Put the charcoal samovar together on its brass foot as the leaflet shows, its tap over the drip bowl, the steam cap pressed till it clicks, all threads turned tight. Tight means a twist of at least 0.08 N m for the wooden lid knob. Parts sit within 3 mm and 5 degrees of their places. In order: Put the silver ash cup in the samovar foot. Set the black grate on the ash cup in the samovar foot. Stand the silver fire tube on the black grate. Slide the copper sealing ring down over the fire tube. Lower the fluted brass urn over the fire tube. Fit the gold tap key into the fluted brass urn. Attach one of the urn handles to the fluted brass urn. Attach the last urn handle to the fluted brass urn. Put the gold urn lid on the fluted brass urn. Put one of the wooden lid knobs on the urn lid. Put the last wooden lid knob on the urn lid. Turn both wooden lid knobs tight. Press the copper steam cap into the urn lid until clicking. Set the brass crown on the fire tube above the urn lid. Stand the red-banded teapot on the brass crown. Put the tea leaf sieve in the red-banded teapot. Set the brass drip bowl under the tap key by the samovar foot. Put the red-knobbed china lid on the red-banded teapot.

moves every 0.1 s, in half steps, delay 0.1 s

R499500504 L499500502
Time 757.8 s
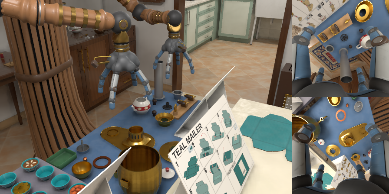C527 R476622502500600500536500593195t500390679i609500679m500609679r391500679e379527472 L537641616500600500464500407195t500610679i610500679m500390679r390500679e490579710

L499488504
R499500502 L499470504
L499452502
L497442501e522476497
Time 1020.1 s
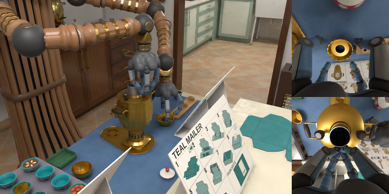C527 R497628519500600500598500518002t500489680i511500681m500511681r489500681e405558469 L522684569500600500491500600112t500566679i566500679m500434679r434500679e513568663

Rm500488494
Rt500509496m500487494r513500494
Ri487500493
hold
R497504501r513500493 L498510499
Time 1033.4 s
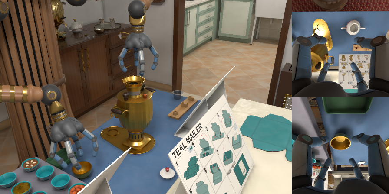C527 R429681472531593479594473522104t500438679i562500679m500562679r438500679e313585455 L490625577500600498481502598121t500570678i571500678m500429678r430500679e513532677

L500592559e494546538
L500594557e493550542
L499596554e490550539
L500596552e489548534
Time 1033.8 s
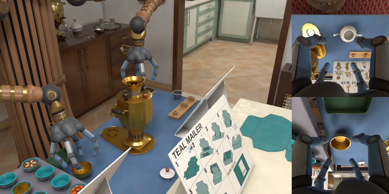C527 R429681472531593479594473522104t500438679i562500679m500562679r438500679e313585455 L490645590500600499480501598122t500570678i571500678m500429678r430500679e511543687

L503592549e488546530
L503582543e488542523
L502562532
L500542521
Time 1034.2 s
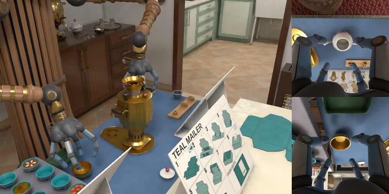C527 R429681472531593479594473522104t500438679i562500679m500562679r438500679e313585455 L491663599500600499480500598122t500570678i571500678m500429678r430500679e509554694

L498522512
L499506504
hold
hold
hold
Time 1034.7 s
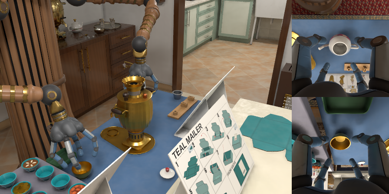C527 R429681472531593479594473522104t500438679i562500679m500562679r438500679e313585455 L491671603500600499480501598122t500570678i571500678m500429678r430500679e508557696

hold
hold
L498502499
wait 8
L497520501502500501500
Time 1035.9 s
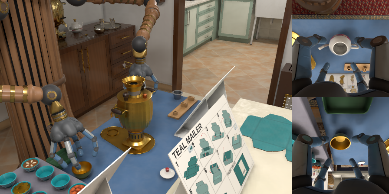C527 R429681472531593479594473522104t500438679i562500679m500562679r438500679e313585455 L491671602500600499480501598122t500570678i571500678m500429678r430500679e508557696

L497538501
L497550501500502500500
L496554501
L497552501e499530485
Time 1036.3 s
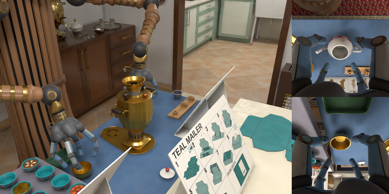C527 R429681472531593479594473522104t500438679i562500679m500562679r438500679e313585455 L491679602499600500481500598122t500570678i571500678m500429678r430500679e507562694

L497548501e501522485
L500538500e499520489
L497528501
L497514501
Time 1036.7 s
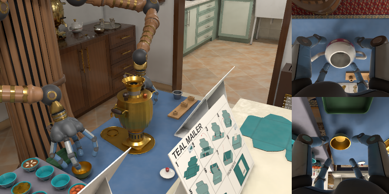C527 R429681472531593479594473522104t500438679i562500679m500562679r438500679e313585455 L491688602499600500481500598122t500570678i571500678m500429678r430500679e507568692

L499504502
hold
Lt500497501i497500501m500503501r503500500
Lt500491501i491500501m500509501r508500500
Lt500488500i488500500m500512500r512500500
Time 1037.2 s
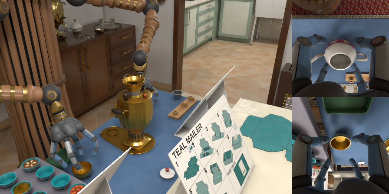C527 R429681472531593479594473522104t500438679i562500679m500562679r438500679e313585455 L491689602500600500481500598119t500569679i570500679m500430679r431500679e507569692

Lt500488500i488500500m500512500r512500500
Lt500488500i487500500m500513500r512500500
Lt500499500i498500500m500502500r501500500
Lt500495498i493500498m500507498r507500498
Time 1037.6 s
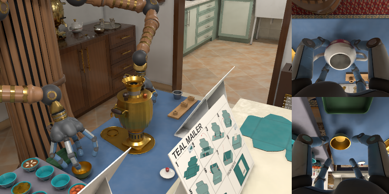C527 R429681472531593479594473522104t500438679i562500679m500562679r438500679e313585455 L491689602500600500481500598097t500558680i558500680m500441680r441500679e507569692

Lt500491497i486500496m500514496r514500496
Lt500487496i482500495m500518495r518500495
Lt500488497i483500496
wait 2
L498478499
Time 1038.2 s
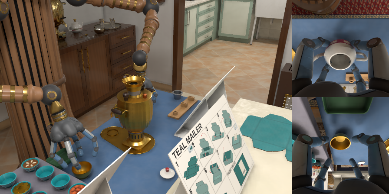C527 R429681472531593479594473522104t500438679i562500679m500562679r438500679e313585455 L491689602500600500481500598095t500557678i557500679m500442679r442500678e507569692

L499452497
L497432489
L495418477e514448483
L496408467e517442474
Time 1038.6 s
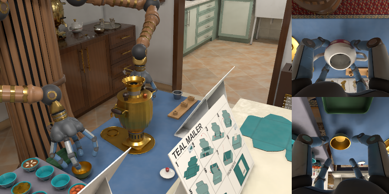C527 R429681472531593479594473522104t500438679i562500679m500562679r438500679e313585455 L490678600500600500481500598095t500557678i557500679m500442679r442500678e508564693

L494406460e516446471
L494406460e514444469
L496404461e512444468
L494406460e511444466
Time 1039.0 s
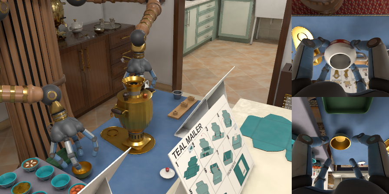C527 R429681472531593479594473522104t500438679i562500679m500562679r438500679e313585455 L490657592500600500481500598095t500557678i557500679m500442679r442500678e511552688

Re503498499 L492406460e509446465
L495408456e508446463
L496408454e507446460
L497410453e505448459
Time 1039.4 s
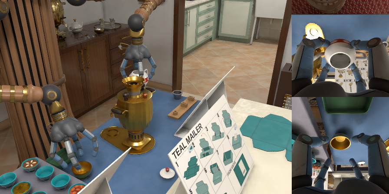C527 R429681472531593479594473522104t500438679i562500679m500562679r438500679e313585455 L488636582500600500481500598095t500557678i557500679m500443678r443500678e513540681

L495412450
L494412448
L495414444e501454446
L493420439e500456437
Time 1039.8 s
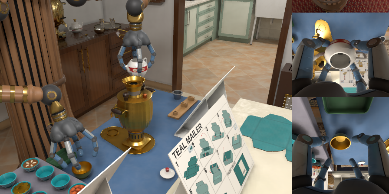C527 R429681472531593479594473522104t500438679i562500679m500562679r438500679e313585455 L488617571500600500481500598095t500557678i557500679m500443678r443500678e514530672

L494424433e498462434
L493434424e497470425
L494448416i484501496m499516496r516501496e494476414
L494468408e493488405
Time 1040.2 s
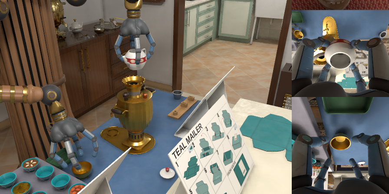C527 R429681472531593479594473522104t500438679i562500679m500562679r438500679e313585455 L486601555499600500481500598095t500557678i557500679m500443678r443500678e513521657

L494488403e490502400
L492506407e489512406
L493516418e487516416
L496516442e490516440
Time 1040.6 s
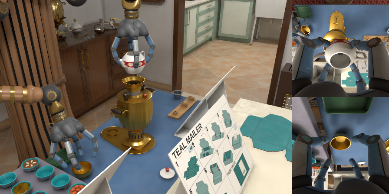C527 R429681472531593479594473522104t500438679i562500679m500562679r438500679e313585455 L485599536499600501481499598095t500557678i557500679m500443678r443500678e511521637

L497512465e492512460
L498508487e495504482
hold
hold
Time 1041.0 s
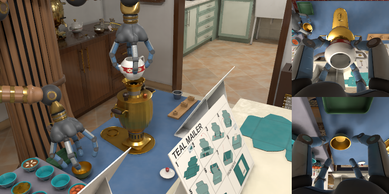C527 R429681472531593479594473522104t500438679i562500679m500562679r438500679e313585455 L485602526500600501481499598095t500557678i557500679m500443678r443500678e510523627

hold
hold
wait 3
L500498506
hold
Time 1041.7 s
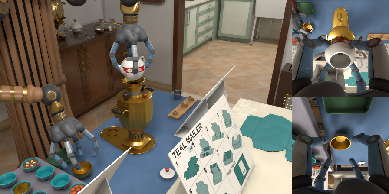C527 R429681472531593479594473522104t500438679i562500679m500562679r438500679e313585455 L485602526500600500481500598095t500557678i557500679m500443678r443500678e510523628

hold
L499500502
hold
hold
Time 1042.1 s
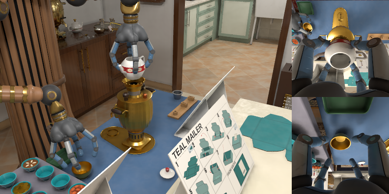C527 R429681472531593479594473522104t500438679i562500679m500562679r438500679e313585455 L485602527500600500481500598095t500557678i557500679m500443678r443500678e510523628

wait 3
L499512504502500501500
L499522502
L499526502502500501500
L501522503
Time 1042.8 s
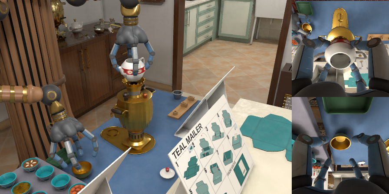C527 R429681472531593479594473522104t500438679i562500679m500562679r438500679e313585455 L485604527499600501481499598095t500557678i557500679m500443678r443500678e510525627

L499520504
L499518504
L499512504i484502496m501516496r516501497
hold
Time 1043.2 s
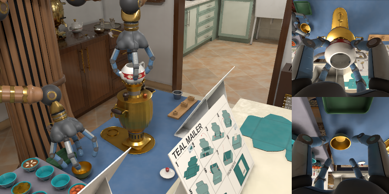C527 R429681472531593479594473522104t500438679i562500679m500562679r438500679e313585455 L485609526499600502481498598095t500557678i557500679m500443678r443500678e510528626

hold
L499502504t500491498i488501497m500512498r512501498
Lt500497499i496500499m500504499r504500499
Lt500501500i501500500m500499500r499500500
Lt500501500i501500500m500499500r499500500
Lt500502500i502500500m500498500r498500500
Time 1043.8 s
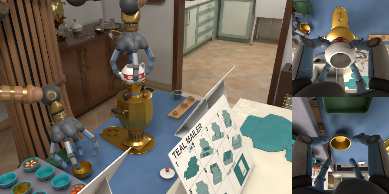C527 R429681472531593479594473522104t500438679i562500679m500562679r438500679e313585455 L485610527499600502481498598097t500558679i558501679m500442678r442500679e510528626

Lt500502500i502500500m500498500r498500500
Lt500506500i506500500m500494500r494500500
Lt500510500i511500500m500489500r489500500
Lt500509500
hold
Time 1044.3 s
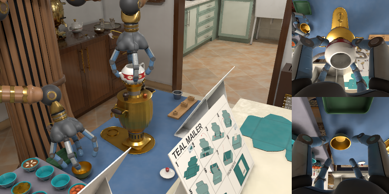C527 R429681472531593479594473522104t500438679i562500679m500562679r438500679e313585455 L485610527499600502481498598105t500563679i562501679m500438678r438500679e510528626

hold
hold
L501496503
L501476503e497484497
L499452502e496470501
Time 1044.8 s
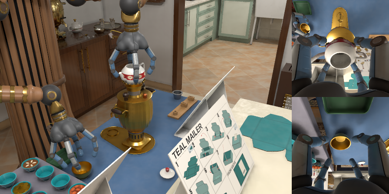C527 R429681472531593479594473522104t500438679i562500679m500562679r438500679e313585455 L485609526499600502481498598121t500570679i570501679m500430678r430500679e510528626

L499436502e494464500
L501430504t500497500i497499500m500503500r503500500e493464502
L510440516t500491500i491499500m500509500r509500500e498472514
L521456532t500488500i488500500m500512500r512500500e503478530
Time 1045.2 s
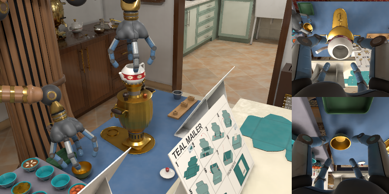C527 R429681472531593479594473522104t500438679i562500679m500562679r438500679e313585455 L485597527499600502481498598120t500570679i570500679m500430678r430500679e509521627

L536478558t500488500i488500500m500512500r512500500e510488554
L550496579t500488500i488500500m500512500r512500500e514496578
L554516591t500498500i497500500m500502500r503500500e515506589
L554532593t500494499i491500499m500508499r509500499e513516588
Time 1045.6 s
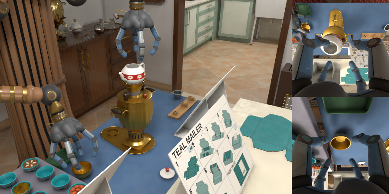C527 R429681472531593480594473522104t500438679i562500679m500562679r438500679e313585455 L491590535499600501481499598096t500557679i559500679m500442678r441500679e511517640

L551544590500500500500t500498500i497500500m500503500r503500500e511524590
L547552587i496500499r504500499e507528582
L545558586t500493499i490500498m500510498r510500498e504530579
L542562585t500499500i499500500m500501500r501500500e500532578
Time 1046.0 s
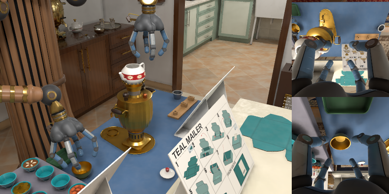C527 R429681472531593479594473522104t500438679i562500679m500562679r438500679e313585455 L504599557499600501481499598083t500551678i551500678m500448678r449500678e513522660

L540566583t500495499i493500499m500507499r507500499e497534573
L540566583t500503501i505500502m500496502r496500502e494534570
L539568580e492536571
L537570579e489536566
